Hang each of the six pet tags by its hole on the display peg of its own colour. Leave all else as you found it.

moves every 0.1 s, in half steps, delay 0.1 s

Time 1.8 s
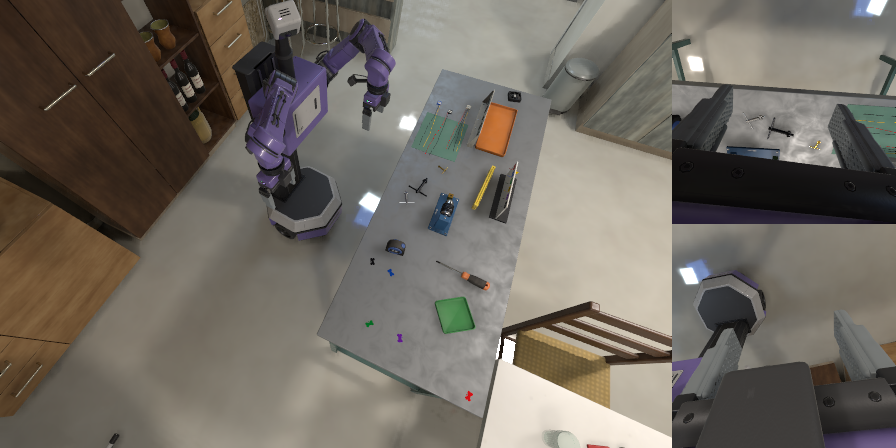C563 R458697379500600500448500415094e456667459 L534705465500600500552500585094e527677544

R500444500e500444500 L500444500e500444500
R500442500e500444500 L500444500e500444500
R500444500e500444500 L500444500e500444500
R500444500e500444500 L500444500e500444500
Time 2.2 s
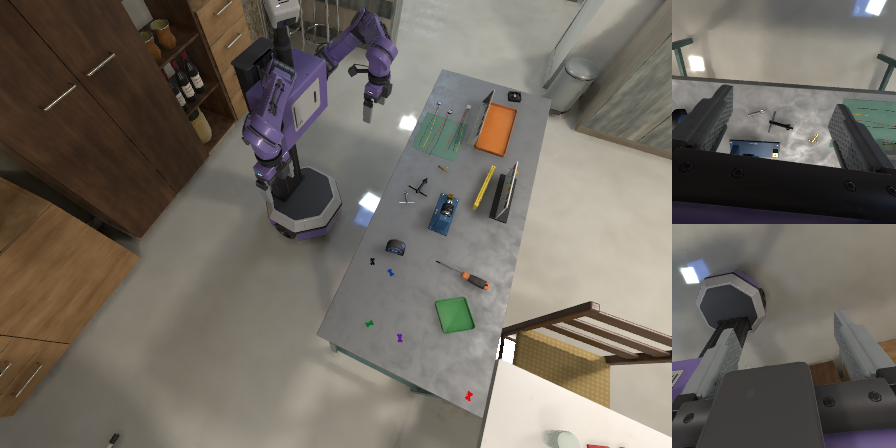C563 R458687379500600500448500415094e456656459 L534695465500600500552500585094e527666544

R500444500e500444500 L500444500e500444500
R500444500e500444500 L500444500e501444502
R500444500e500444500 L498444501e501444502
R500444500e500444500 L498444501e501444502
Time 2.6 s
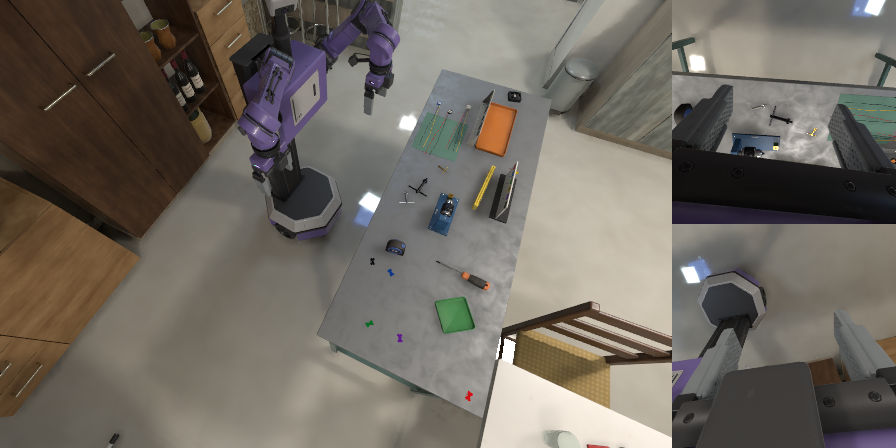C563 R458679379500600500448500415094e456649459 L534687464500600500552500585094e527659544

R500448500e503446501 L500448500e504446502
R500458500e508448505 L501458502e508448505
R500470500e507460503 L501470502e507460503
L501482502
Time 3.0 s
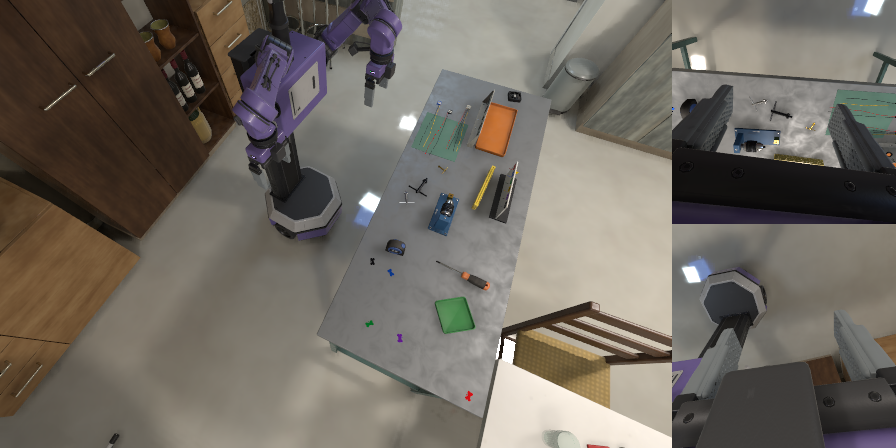C563 R458671379500600500448500414094e457640460 L534679465500600500552500585094e527650544

R501492502
hold
hold
hold
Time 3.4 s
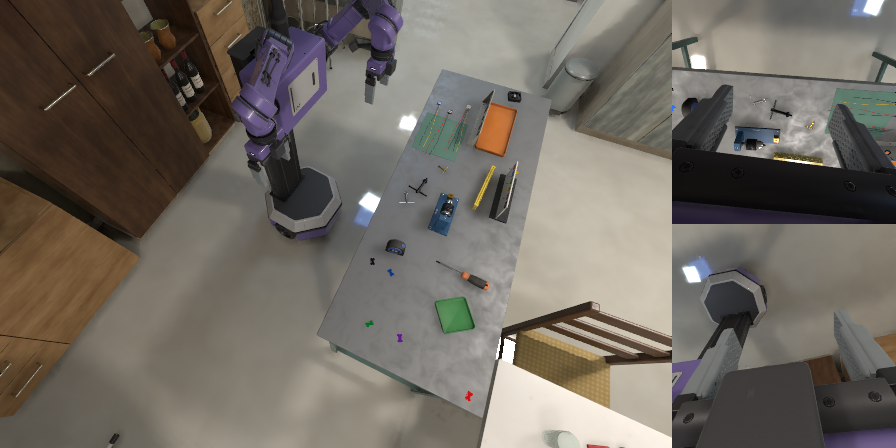C563 R458669379500600500448500415094e457637460 L534677465500600500552500585094e528647545

R507496500500498496500 L506498498500498496500
R516496499499496491500 L515498497499496491500
R528496496497494485500 L531496497497494485500
R542494495496492479500 L542494495496492479500
R548494493495492474500 L549494495495492474500
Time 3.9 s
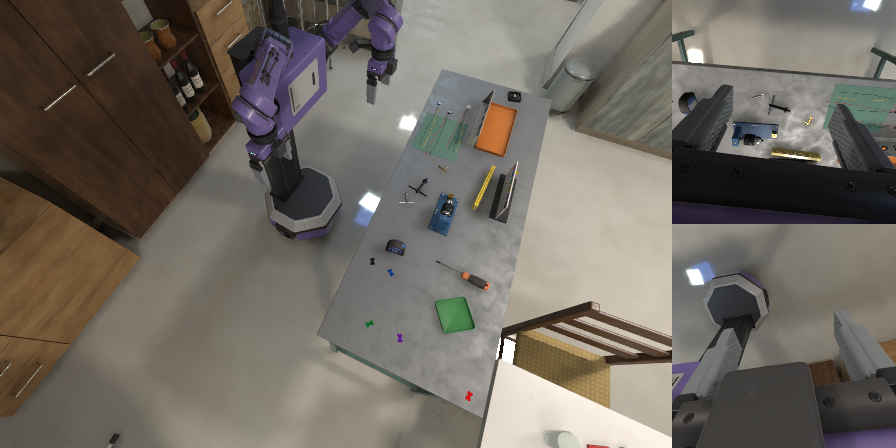C563 R461669379504600500450501414094e456637460 L536676464504600499551498586094e527647544

R549494495495490474500 L546494494495492474500
R537494495496492479500 L538494497496492479500
R528496496497494485500 L528496496497494485500
hold
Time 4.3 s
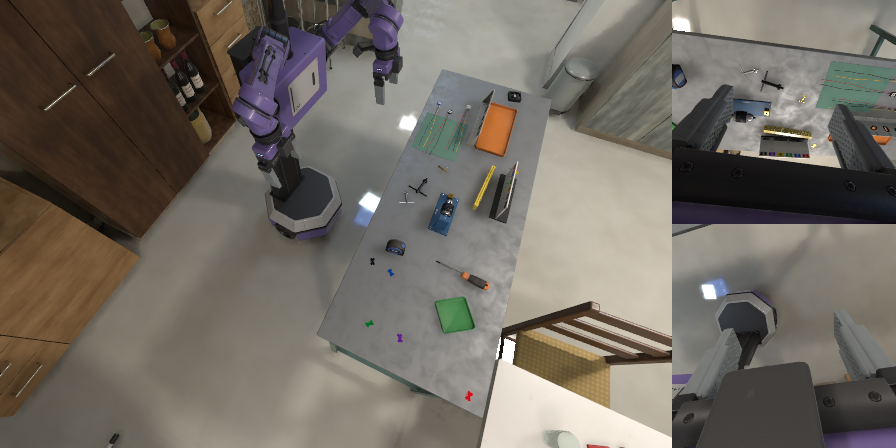C563 R468668378517599498454506411094e454636460 L544676463517598498546494589094e526646545

R509498499
L503498501
R501498502499500498500 L501498502499500498500
hold
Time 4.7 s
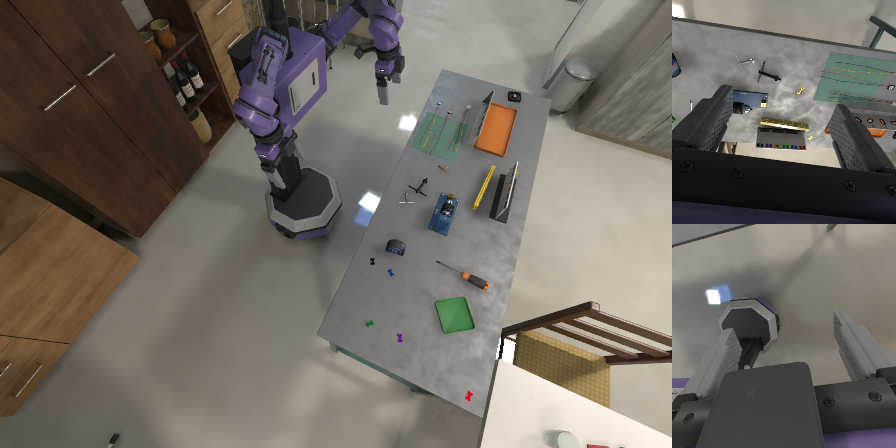C563 R470667378520598497456507411094e454635460 L546675463521598497544493589094e526646545

hold
L500500500
R500500500 B502500499
B509500495
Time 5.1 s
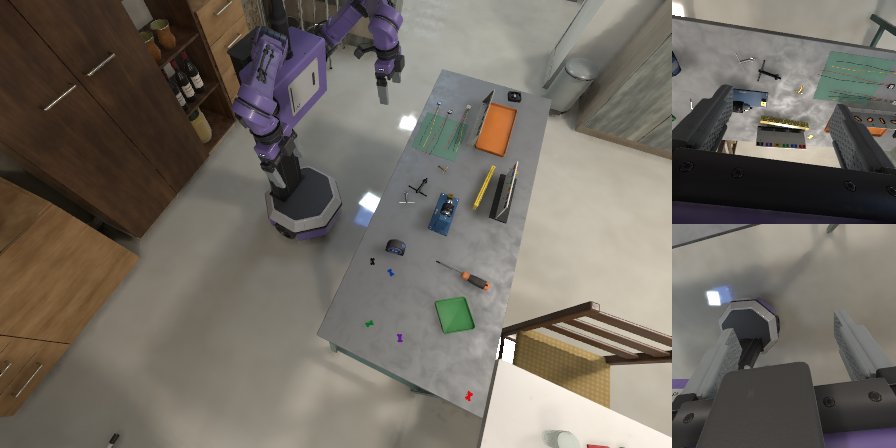C563 R470667378521598497456507411094e454635460 L546675463521598497544493589094e526646545

B520500490
B531500485
B540499480
R507504493 L507504493 B548499475
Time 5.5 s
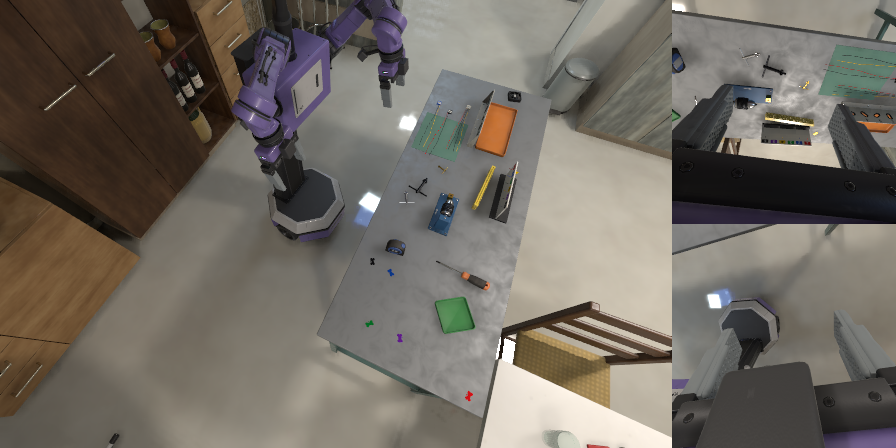C563 R472667374521598496454507412094e459635456 L550675457522598496547493588094e533646539

B555499473
B561498470
B565498467
R501502497 B568498467
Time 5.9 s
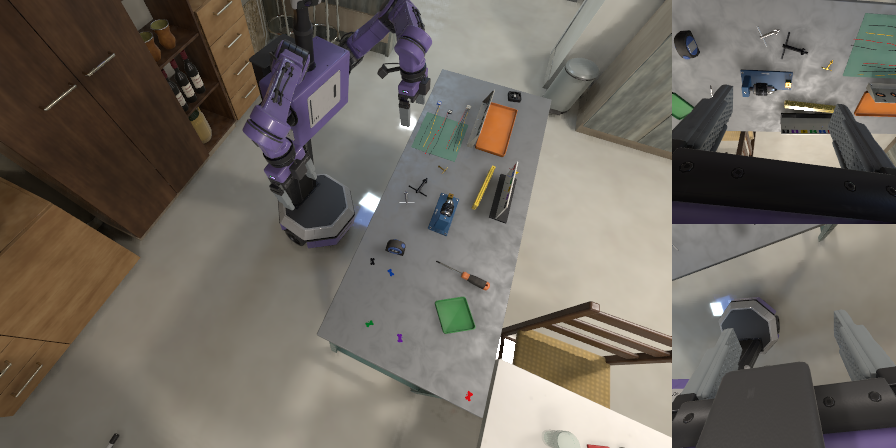C563 R479667359521598495447507416094e472635442 L563675435521598495554493584094e552646518

B569498467
B568498466
B565498468
B561498469
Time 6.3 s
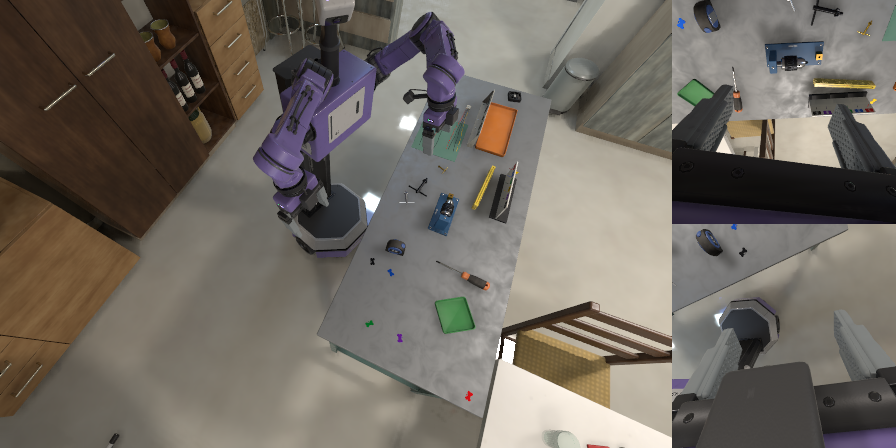C563 R487668336520598493437507422094e490635418 L579675403520598493563493578094e580646484

B556498472
B548499477
B540499482
R499498506 B531499485
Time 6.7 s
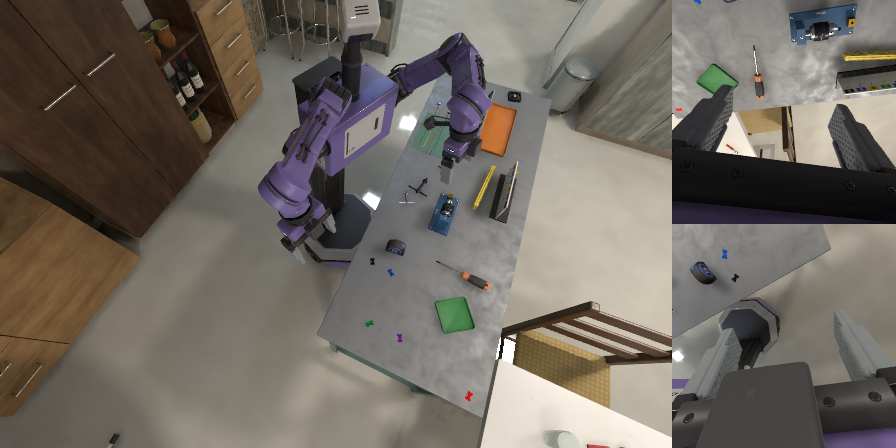C563 R490668322519598491432507427094e498635406 L587676382519598491568493573094e591646466

B521499490
B510500496
R497496507
hold
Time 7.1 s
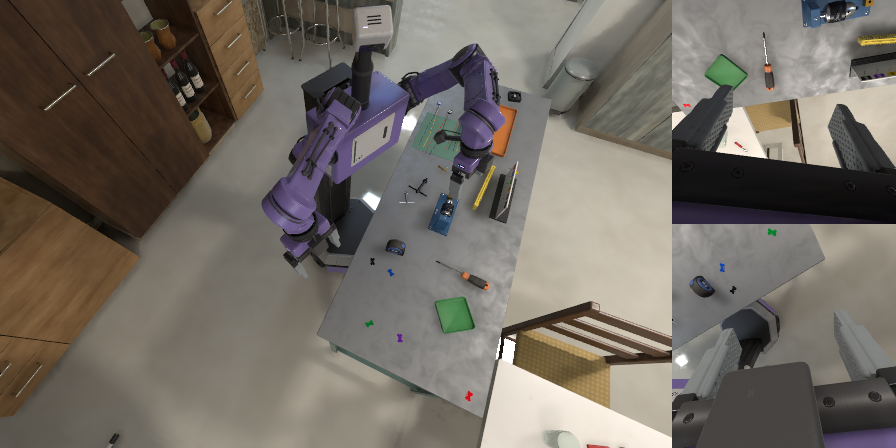C563 R491668315519598491430507429094e502635399 L590676371519598491571493571094e597646456

hold
hold
hold
L517508508499490503474
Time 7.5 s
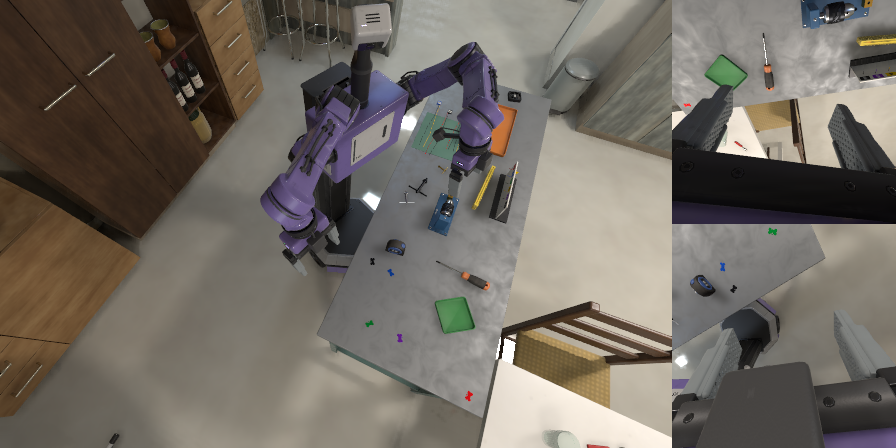C563 R491667316519598490430507429094e502635399 L590675373519598490571493571094e597646456

L532514524496480505500
L559526543494464509500
L579534556491452513500
L596544564491442515500
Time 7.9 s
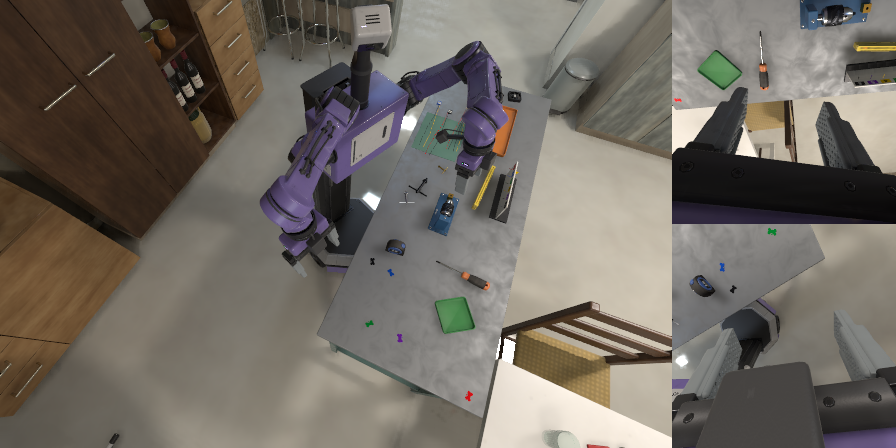C563 R491667316519598491430507429094e502635399 L595678376518598490561497579068e605647462

L605548570492436517500
L608550576493434519500
R500500500 L609550577495432518500
L609550577495432518500
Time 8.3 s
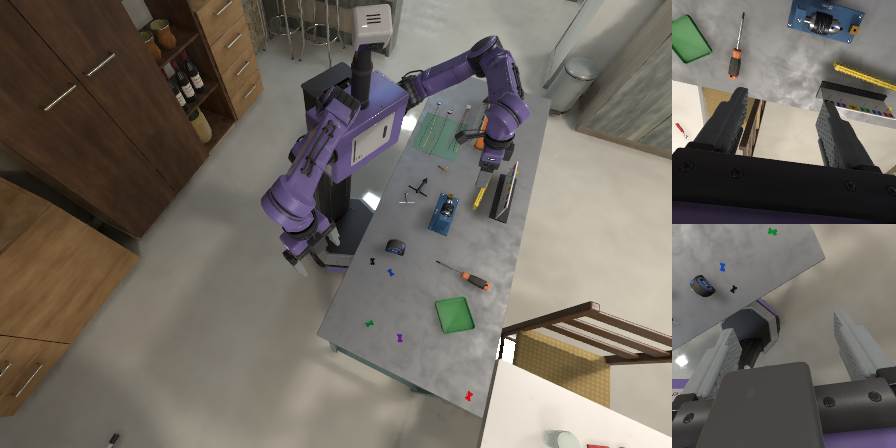C563 R491667316519598491430507429094e502635399 L610684386512599490535505594068e617650472

L609552577496432517500
L611552576496432517500
L609552577499432517500
L609550577501434516500
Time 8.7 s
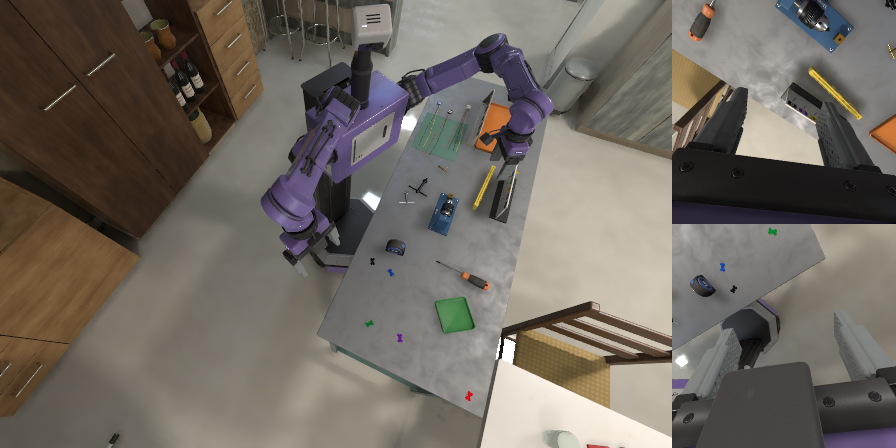C563 R491667316519598491430507429094e502635399 L628693398506599491496510599068e627657485

L608550576501434516500
L608552576501434513500
L609554577501434513500
L607554578503434512500
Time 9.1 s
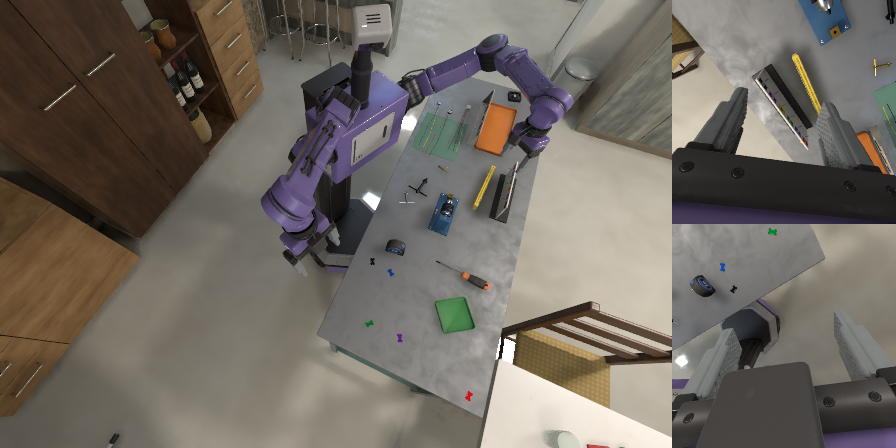C563 R491667316519598491430507429094e502635399 L648702412499600492455507589068e634666499

L607556578504434514500
L606558577506436513500
L606560577508436512500
L604562576508436509500
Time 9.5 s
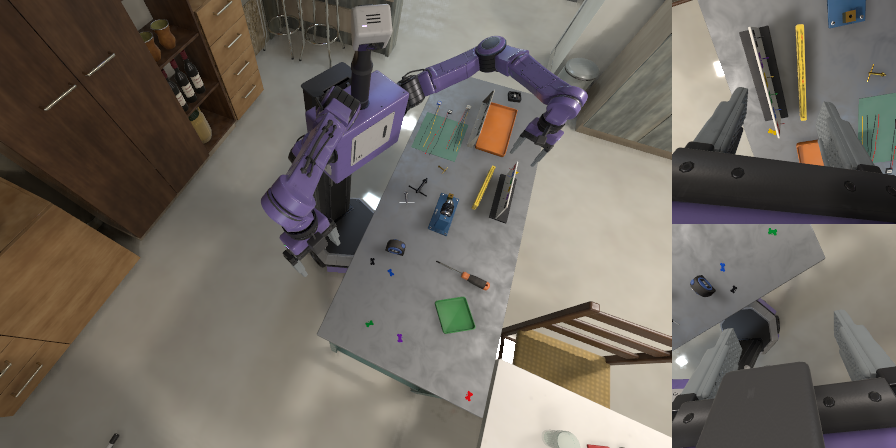C563 R491667316519598490430507429094e502635399 L663710423495600492428502570068e635671504

L602564577507436507500
L599570576507436507500
L599574576508436505500
L595582574509436503500
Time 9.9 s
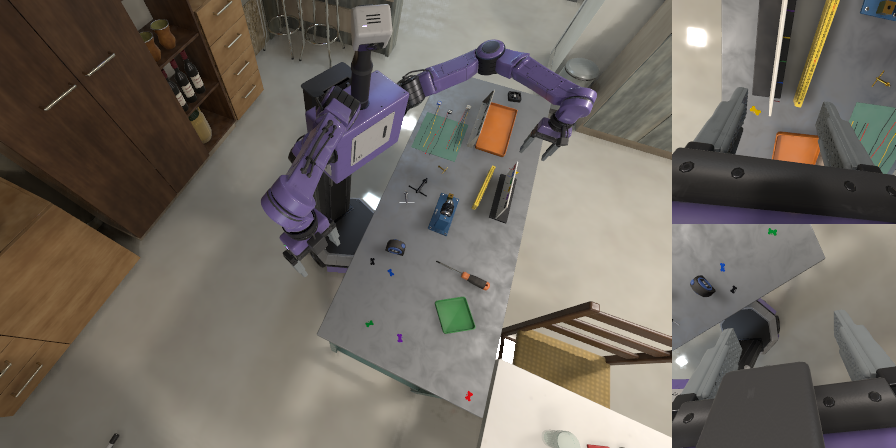C563 R491667316519598490430507429094e502635399 L680720436492599494408495540068e637676508

L590586573508438502500
L583596570509438499500
L575604568509438496500
L562614563510436494500
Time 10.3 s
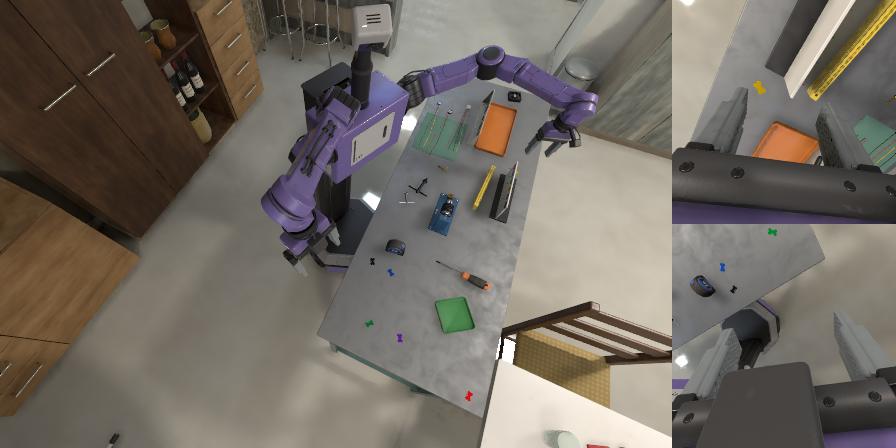C563 R491667316519598490430507429094e502635399 L695734448491600496400491505068e639682508

L550620556508438490500
L535620547505442490500
L524614537505446490500
L515598526503454491500
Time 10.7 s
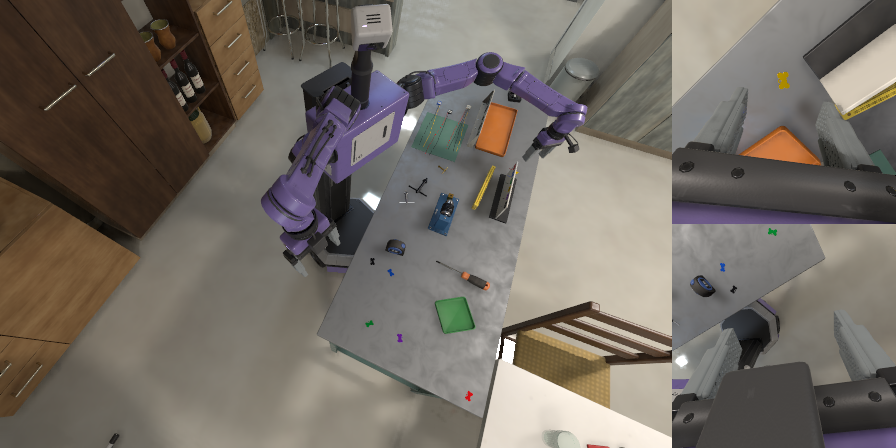C563 R491667316519598490430507429094e502635399 L705756458496600499406496466068e640691510

L508582516503462493500
L503562508501474497500
L501544502
L500524500
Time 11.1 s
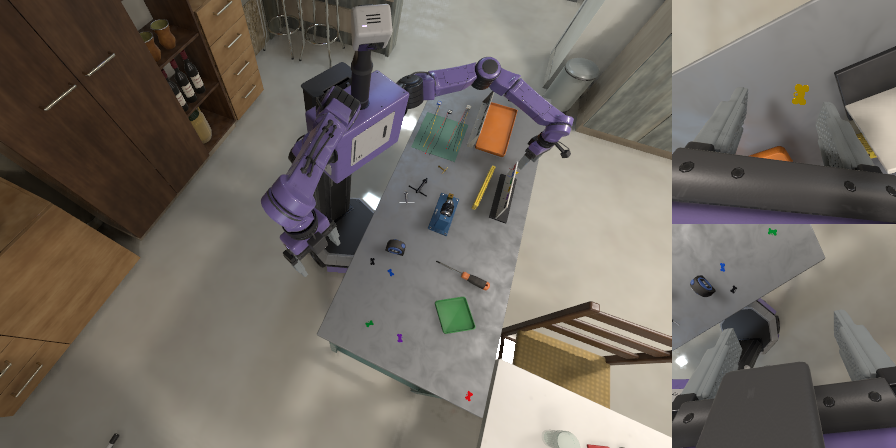C563 R491667316519598490430507429094e502635399 L706768461499600500414499448068e641694510

hold
hold
hold
L498510501501500497500
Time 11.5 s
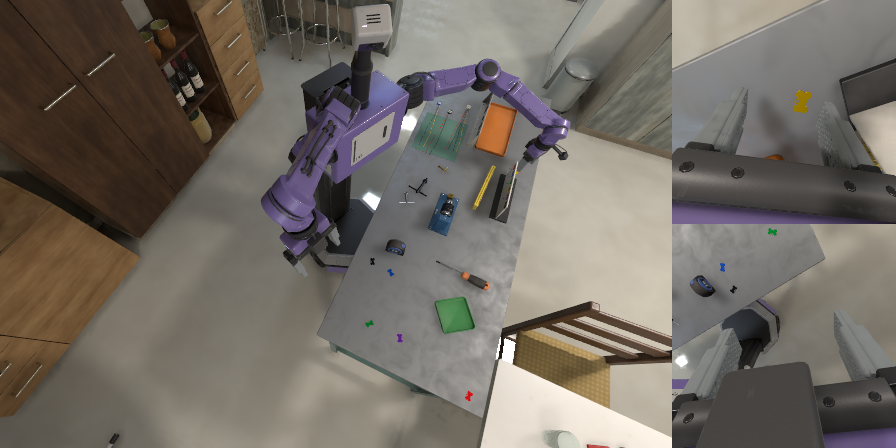C563 R491667316519598490430507429094e502635399 L706771461499600500416499446068e641695510

L496520505
L494532506
L495536503
L497532502500498500500
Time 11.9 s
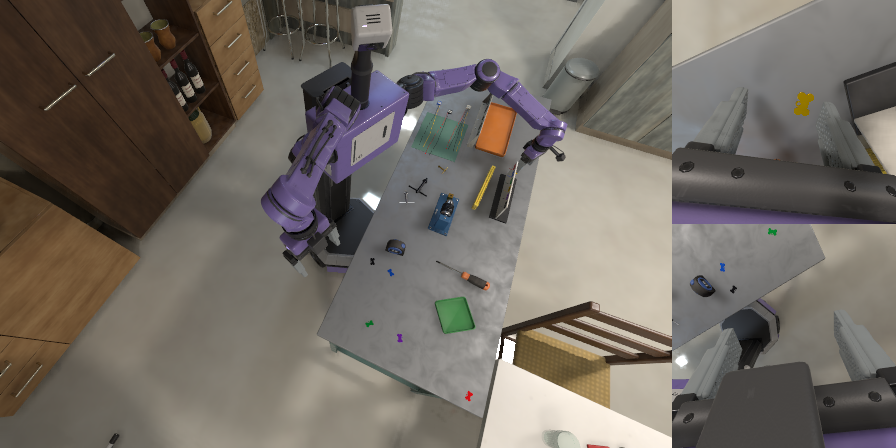C563 R491667316519598490430507429094e502635399 L706775462501600500416500446068e641696510

L498526501
L500518500
L500514500
hold
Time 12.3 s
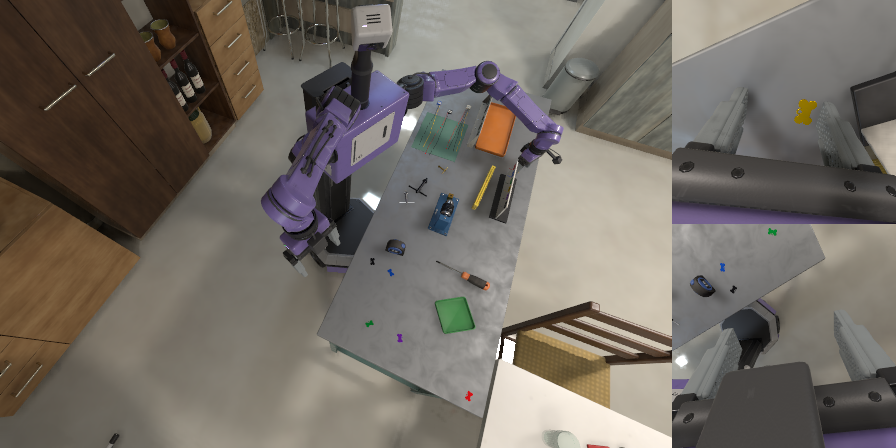C563 R491667316519598490430507429094e502635399 L705779462500600500416500446068e641697509

hold
L500506500
hold
L500506500500500500486
hold
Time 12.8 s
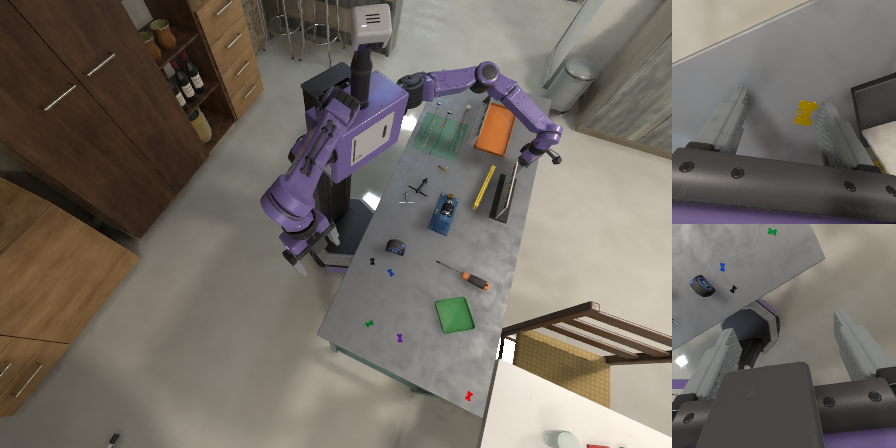C563 R491667316519598490430507429094e502635399 L705779462500600500416500446056e641697509

R500500500 L499506498
hold
L500506500500502500486
hold
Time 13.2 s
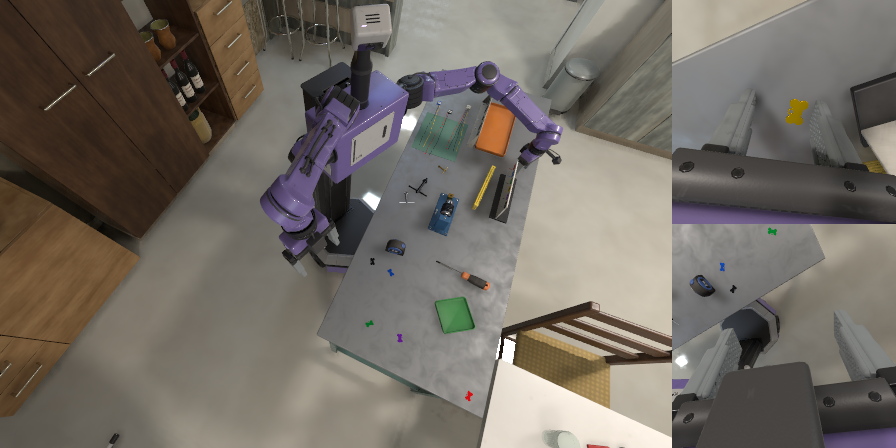C563 R491667316519598490430507429094e502635399 L705779462500600500416500446041e641698509

L502500499500500500500
hold
L502500499
hold
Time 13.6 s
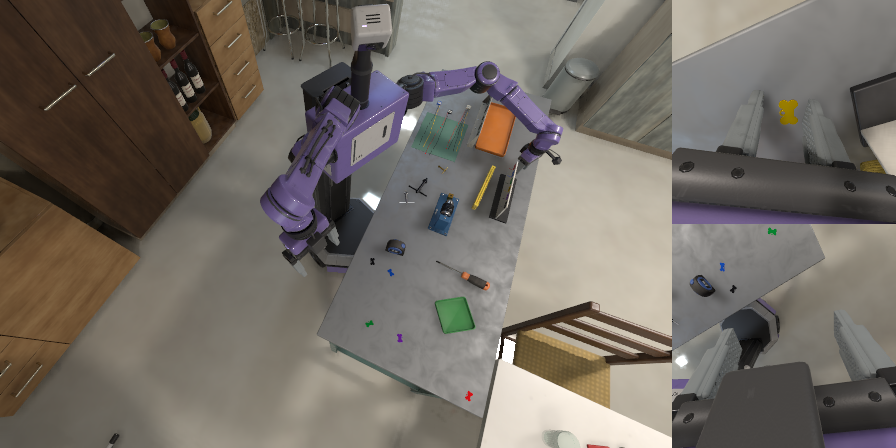C563 R491667316519598490430507429094e502635399 L705779462500600500416500446040e641697509

hold
L497498499500486500500
L496498500500474500500
L496498500500464500500
L494498502500462500497
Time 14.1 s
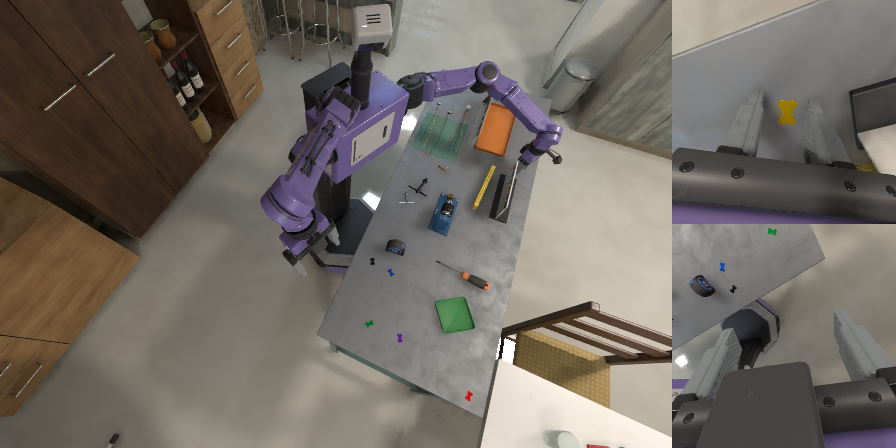C563 R491667316519598490430507429094e502635399 L705779462500600500421500439040e641697509

L496498500500472500500
L498500501
L500504500500494500497
hold
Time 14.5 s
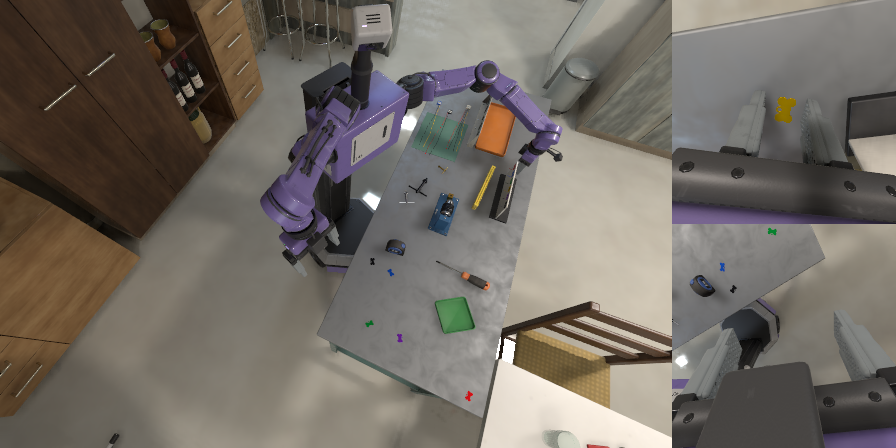C563 R491667316519598490430507429094e502635399 L704779462500600500431500428034e641697510

L500504500500500500497
L500504500
L500504500500500500497
hold
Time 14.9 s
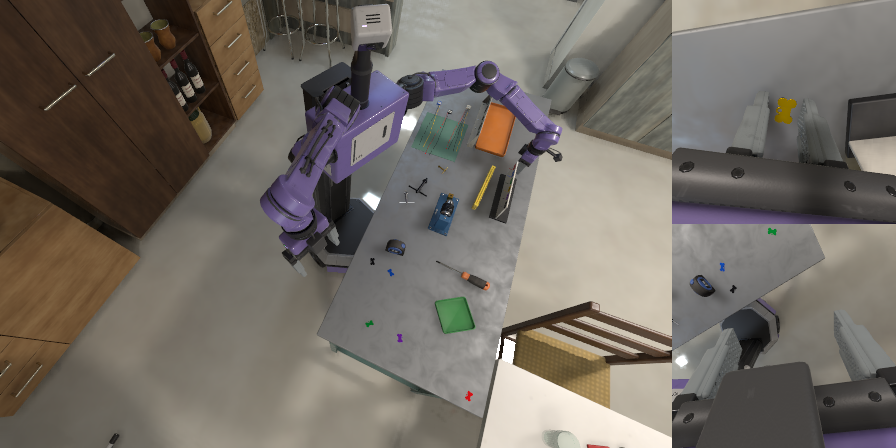C563 R491667316519598490430507429094e502635399 L704779462500600500431500428027e641697510

L500504500500500500497
hold
L500504500500500500497
hold
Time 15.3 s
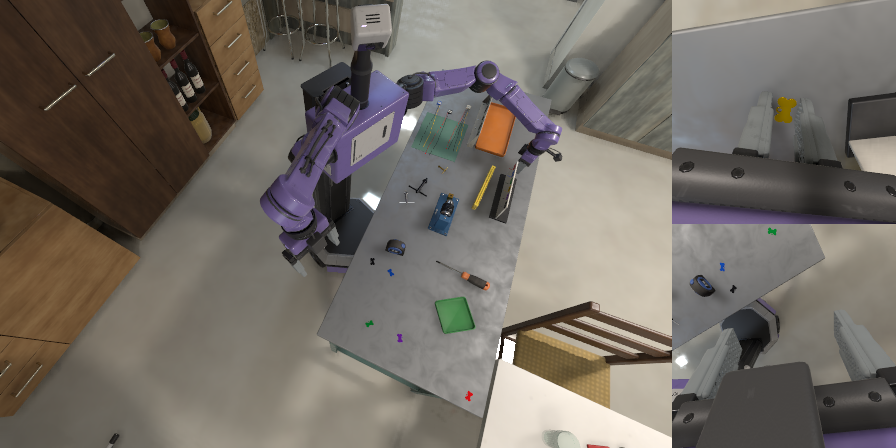C563 R491667316519598490430507429094e502635399 L704779462500600500431500428022e641697510

L500504500500500500497
hold
L501504502500500500497
hold
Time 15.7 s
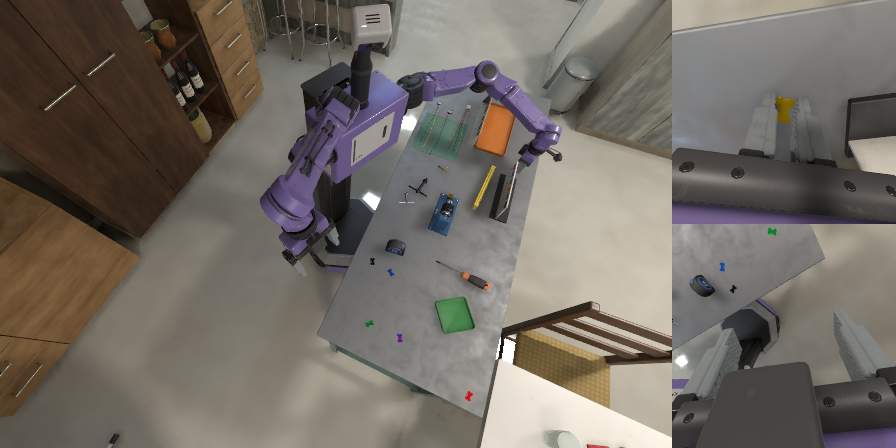C563 R491667316519598490430507429094e502635399 L704779462500600500431500428018e641697510

hold
L500504500500500500496
L500504500500500500509
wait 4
L501504502492500491500
L501502502481500481500
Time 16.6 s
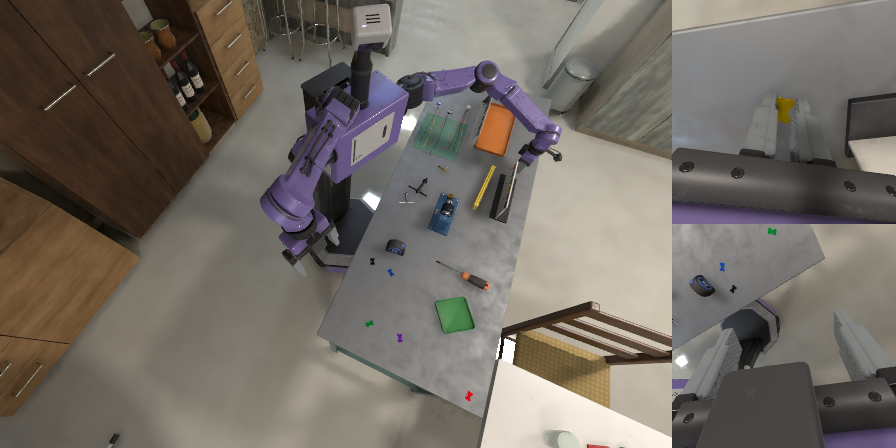C563 R491667316519598490430507429094e502635399 L704779462501600499431500428018e641697511

L501500502471500469500
L499500503462500460500
L499498503457500456500
L498498501455500455500
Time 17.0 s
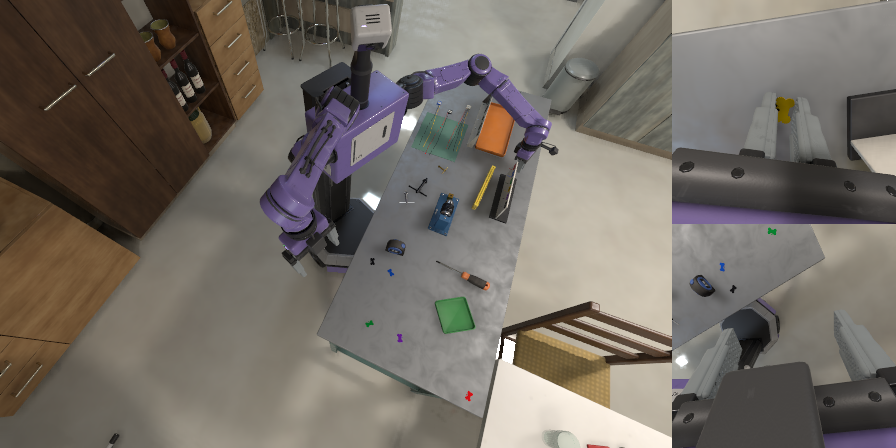C563 R491667316519598491430507429094e502635399 L704778462521596481431500427018e635700527

L496500500463500464500
L496500500474500474500
L497502499486500485500
L497502499
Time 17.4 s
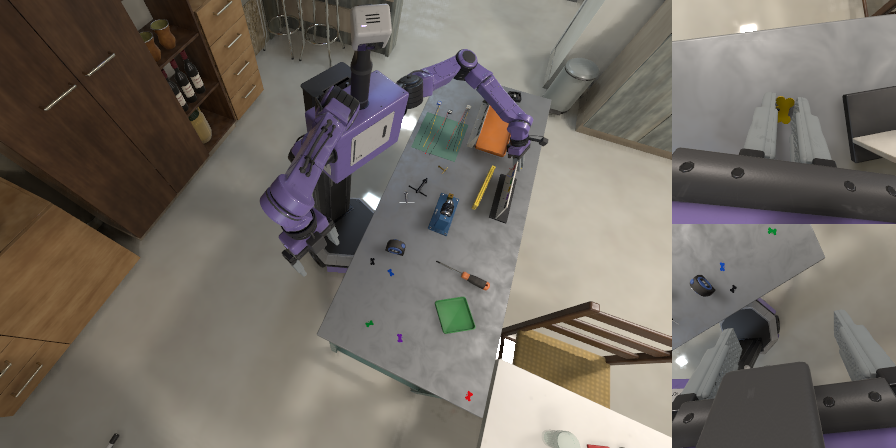C563 R491667316519598490430507429094e502635399 L704777462537586465431500427018e628705538

L497490499498502497500
L498474501500506496500
L494446506500514488500
L488422510499522479500
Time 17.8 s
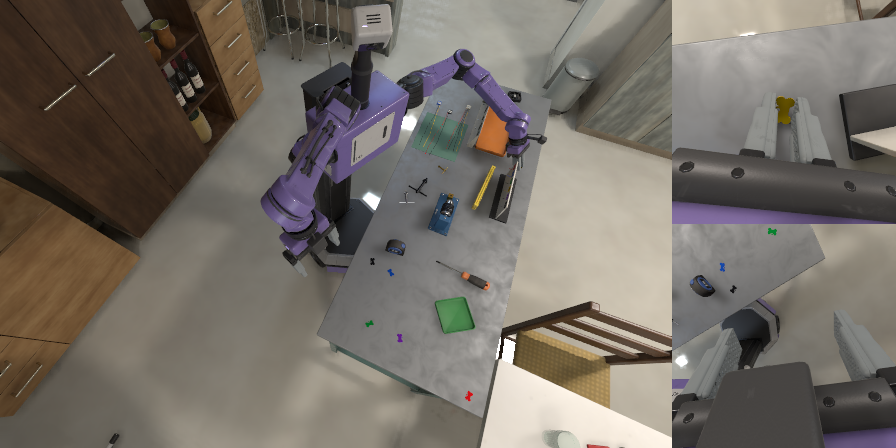C563 R491667316519598491430507429094e502635399 L704775462538585464430501429018e627705540

L478406514497526473500
L468398513498530471500
L458400505502532466500
L452404495504532462500
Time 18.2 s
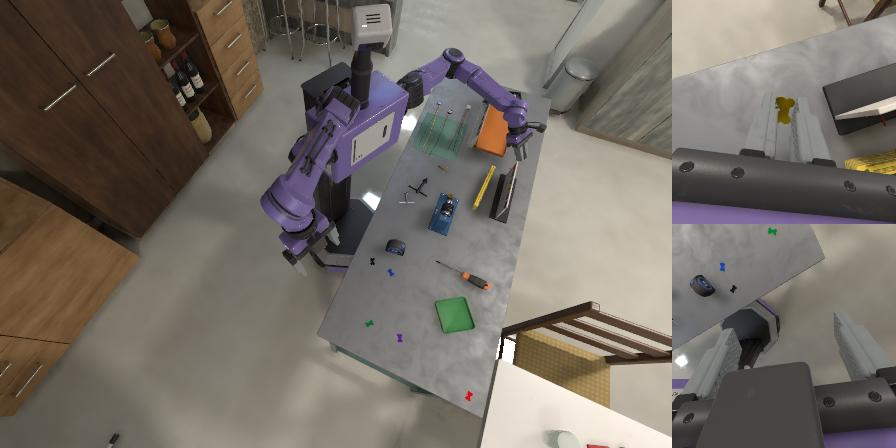C563 R491667316519598490430507429094e502635399 L699758464545578456420513441018e617710549

L447420480509530459500
L442438466512528456500
L441460457515526457500
L443476451519524459500
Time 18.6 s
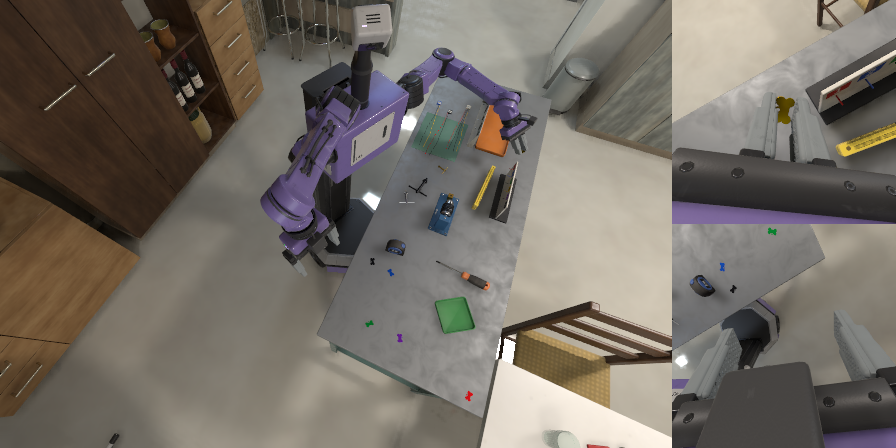C563 R491667316519598490430507429094e502635399 L692748461554570453417533454018e612712553

L447492451518520462500
L449500450519518464500
L451506450519514466500
L453512449520514468500
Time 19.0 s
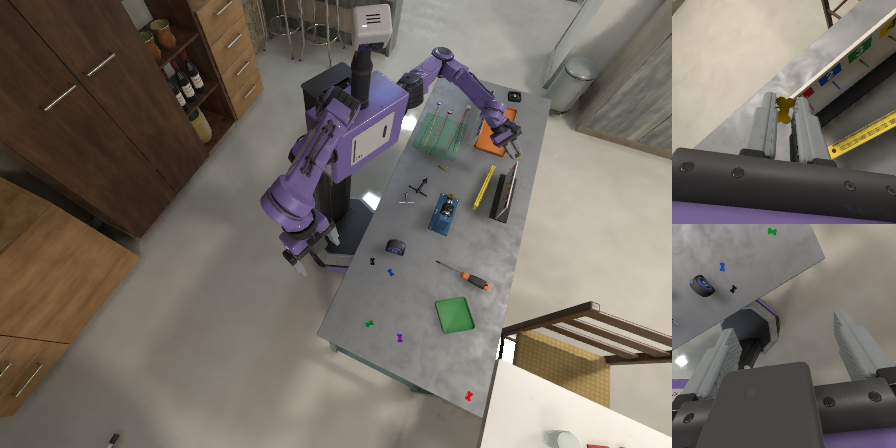C563 R491667316519598490430507429094e502635399 L683746453563562454422555469018e611711554

L455514448520512468500
L455518448518512469500
L456520450519512471500
L457522452519510471500
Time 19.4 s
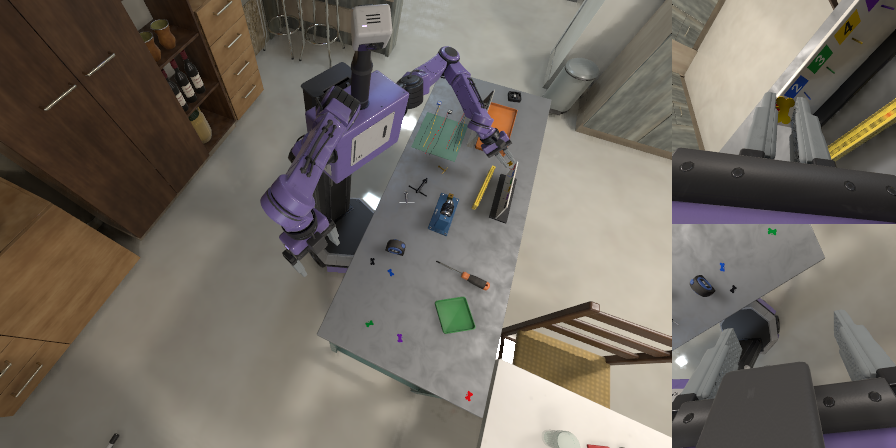C563 R491667316519598490430507429094e502635399 L676749445570556456432571480018e615709551

L459524451521510470500
L459526451521510470500
L461526451522508472500
L463528450522508472500
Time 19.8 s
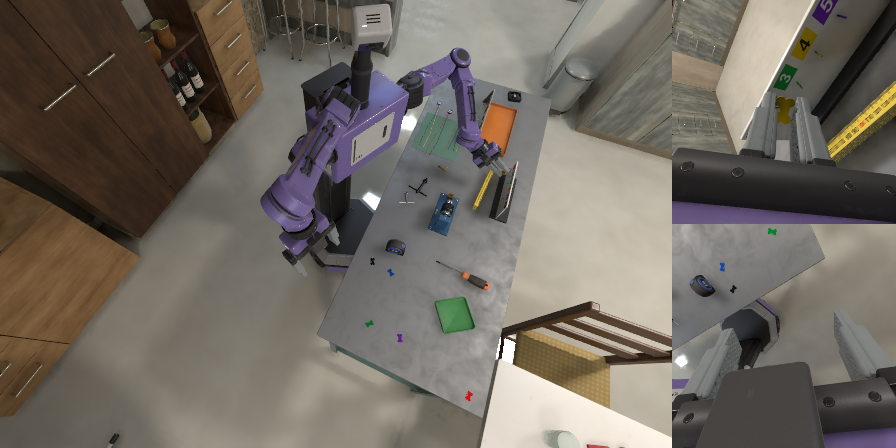C563 R491667316519598490430507429094e502635399 L669753437577549458444583493018e624706543

L466530451522508472500
L469532451522508472500
L484532453520506473500e546496401
L498530456519506474500
